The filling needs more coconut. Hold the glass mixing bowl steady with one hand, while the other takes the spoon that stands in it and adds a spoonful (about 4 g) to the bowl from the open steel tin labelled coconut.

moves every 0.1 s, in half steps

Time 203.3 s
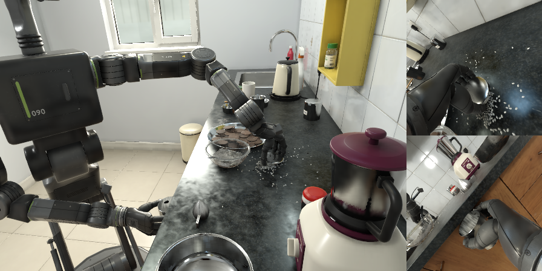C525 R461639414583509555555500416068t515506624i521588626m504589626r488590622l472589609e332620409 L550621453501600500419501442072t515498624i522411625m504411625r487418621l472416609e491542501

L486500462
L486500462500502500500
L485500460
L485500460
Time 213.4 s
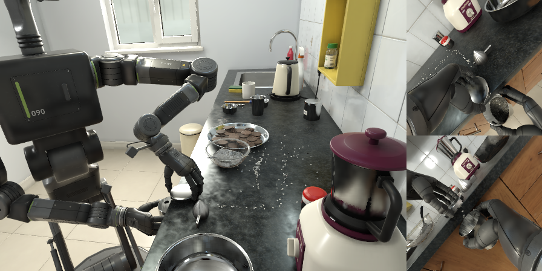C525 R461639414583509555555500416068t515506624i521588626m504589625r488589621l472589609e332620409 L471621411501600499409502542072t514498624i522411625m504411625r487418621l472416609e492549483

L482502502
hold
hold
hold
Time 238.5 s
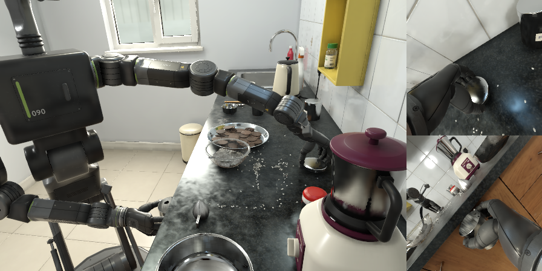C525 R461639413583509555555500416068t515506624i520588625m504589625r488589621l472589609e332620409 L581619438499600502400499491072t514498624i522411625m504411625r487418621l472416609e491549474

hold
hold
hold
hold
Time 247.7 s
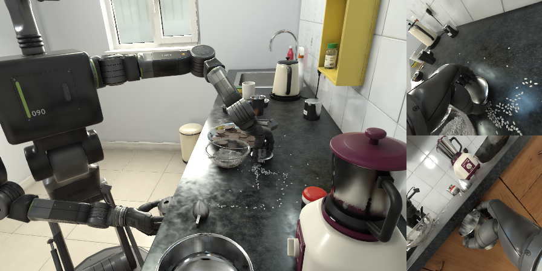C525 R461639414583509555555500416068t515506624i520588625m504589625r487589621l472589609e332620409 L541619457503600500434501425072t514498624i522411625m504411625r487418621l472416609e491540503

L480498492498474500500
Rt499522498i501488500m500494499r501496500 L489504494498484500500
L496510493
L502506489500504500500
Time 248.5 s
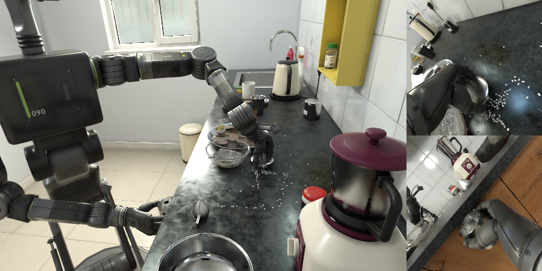C525 R461639414583509555555500416068t514506624i521588625m504589625r488590621l472589609e332620409 L541620450502600499435501424072t514498624i522411625m504411625r487418621l472416609e492541497

L514498460500516498500
Rt501522499 L513498464500512500500
L509496476500510500500
L502490489
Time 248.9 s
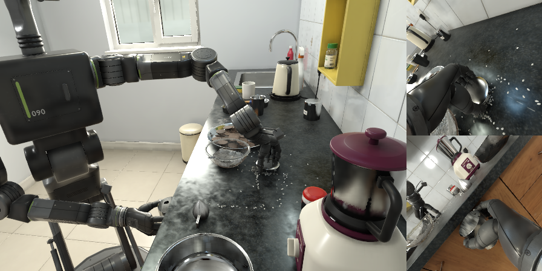C525 R461639414583509555555500416068t514505624i521588625m504589625r488590621l472589609e332620409 L544620443502600499428501431072t514498624i522411625m504411625r487418621l472416609e492541492

L497486505
L492488520500496498500
L488492531500492500500
L484496540500488500500
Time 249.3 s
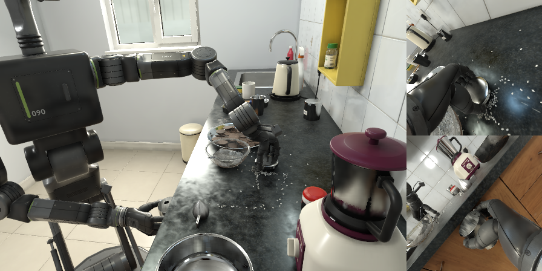C525 R461639414583509555555500416068t514505624i521588625m504589625r488590621l472589609e332620409 L543619447503600499429501430072t514498624i522411625m504411625r487418621l472416609e492540495

Rt502522498i499489500 L484498547498486502500
L483498545498486502500
L485498536500486502500
L491504516
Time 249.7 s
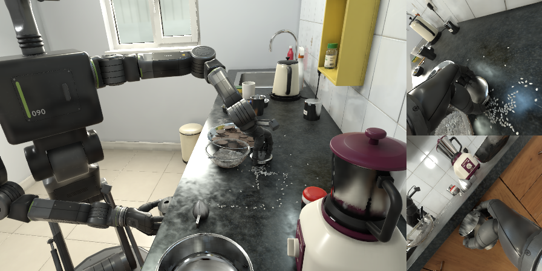C525 R461639414583509555555500416068t516506624i520588625m504589625r488589621l472589609e332620409 L540619456502600498437500423072t514498624i522411625m504411625r487418621l472416609e491540502

L496510499500500500500
L501508485500512500500
L502500473500522500500
L503496456502530498500
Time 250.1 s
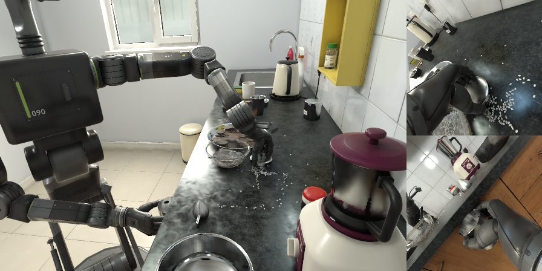C525 R461639414583509555555500416068t516506624i520588625m504589625r488589621l472589609e332620409 L540620453502600498431500427072t514498624i522411625m504411625r487418621l472416609e491541501

L503498440500532498500e504494472
L504498434500530498500
L505496431500528500500
L504498434500526500500
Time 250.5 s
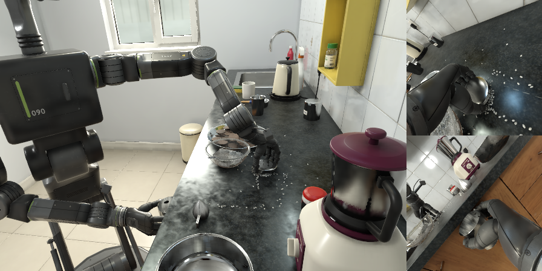C525 R461639414583509555555500416068t516506624i520588625m504589625r488589621l472589609e332619408 L542620440502600498417500444072t514498624i522411625m504411625r487418621l472416609e492540494

L504498436500524498500
L503498446500522498500
L502496461500520498500
L504490483500518498500
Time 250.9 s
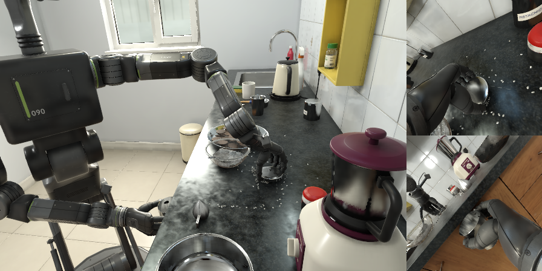C525 R461639413583509555555500416068t516506624i520588625m504589625r488589621l472589609e332619408 L543620430502600498410501457072t514498624i522411625m504411625r487418621l472416609e492541488

L510486498500516498500
L528488514500514500500
L546492523500514502500
Rt500522499 L564496531502512502500
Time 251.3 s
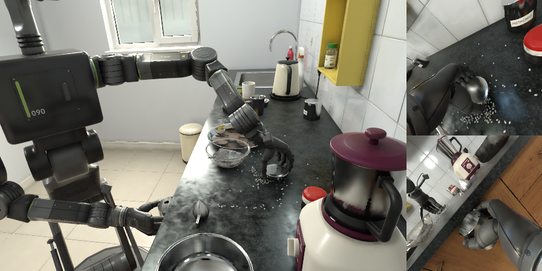C525 R461639414583509555555500416068t516506624i520588625m504589625r488589621l472589609e332619409 L547619430502600498405501468072t514498624i522411625m504411625r487418621l472416609e492540491

L573496533502512502500
L577496534502512500500
L578496536502512500500
L578498536502510500500
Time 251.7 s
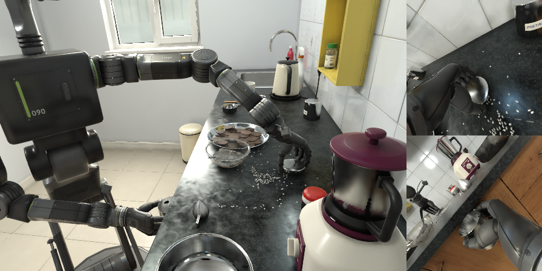C525 R461639414583509555555500416068t515506625i520588625m504589625r488589621l472589609e332619408 L565619438500600500403500478072t514498624i522411625m504411625r487418621l472416609e492542490

L577496534500510500500
L568496530500510502500
L557496526502510502500
L530496516
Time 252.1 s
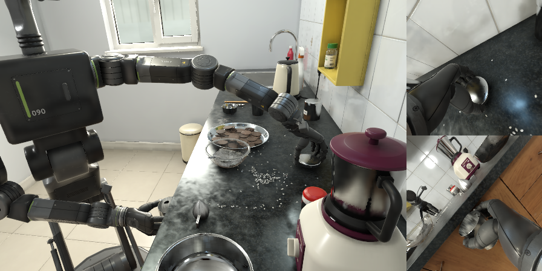C525 R461639414583509555555500416068t515506625i520588625m504589625r488589621l472589609e332619408 L579619444498600500401498484072t514498624i522411625m504411625r487418621l472416609e492547482

L507496505
L498496500500500498500
hold
hold
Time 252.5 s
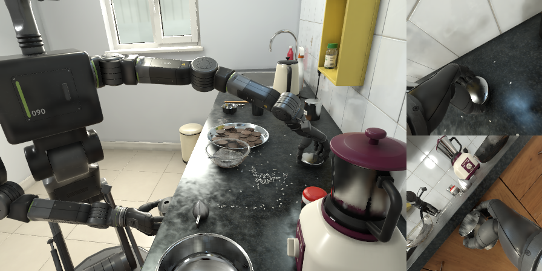C525 R461639414583509555555500416068t515506625i520588625m504589625r488589621l472589609e332619408 L582619446499600501401499486072t514498624i522411625m504411625r487418621l472416609e492548481

hold
hold
L496496499
Rt499522499
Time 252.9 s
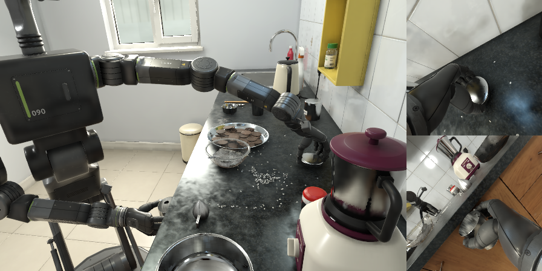C525 R461639413583509555555500416068t515506625i520588625m504589625r488589621l472589609e332619408 L582619446499600501401499486072t514498624i522411625m504411625r487418621l472416609e492548481

hold
hold
hold
L492502502
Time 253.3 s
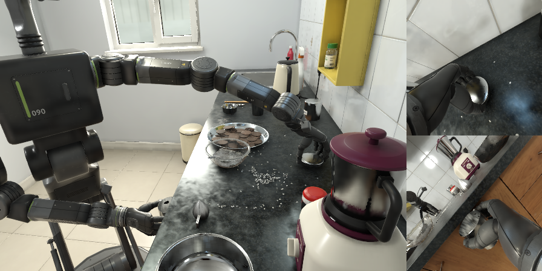C525 R461639413583509555555500416068t514506625i520588625m504589625r488590621l472589609e332619408 L582619445499600501401499486072t514498624i522411625m504411625r487418621l472416609e492548481

L486508503500502500500
L480506504
L471500506
L455496508
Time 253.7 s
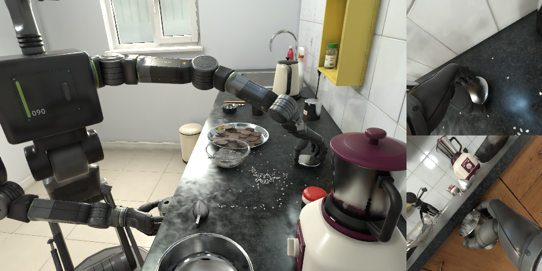C525 R461639413583509555555500416068t514506625i520588625m504589625r488590621l472589609e332619408 L579620446499600501401499486072t514498624i522411625m504411625r487418621l472416609e492546486

L439496511e500472564
L433496511
L433496511
L447496510
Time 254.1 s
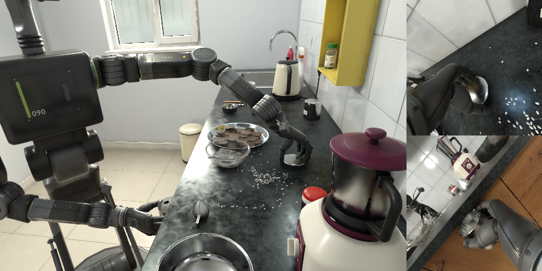C525 R461639414583509555555500416068t514506625i520588625m504589625r488590621l472589609e332620409 L566620448499600501401500486072t514498624i522411625m504411625r487418621l472416609e491541499

L463496508
L483490506
Rt501522498i501488500m500494500 L498486511
L510488526
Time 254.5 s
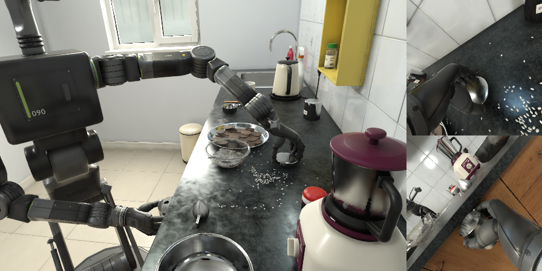C525 R461639414583509555555500416068t515506625i520588625m504589625r488590621l472589609e332620409 L561619450499600501401499486072t514498624i522411625m504411625r487418621l472416609e490541504

L518494545
L524496562500500498500
L528496570
L531496575499500496500
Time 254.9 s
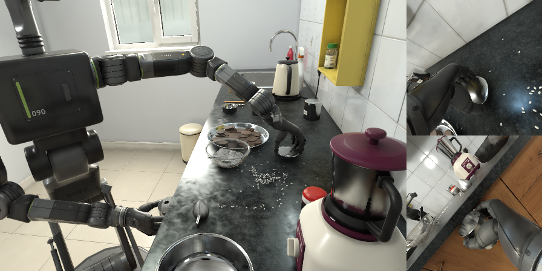C525 R461639414583509555555500416068t515506624i521588625m504589625r488590621l472589609e332620409 L566618462500600501401500486072t514498624i522411625m504411625r487418621l472416609e489541510

L530498571
L526498564
L521498551500500498500
L510504526
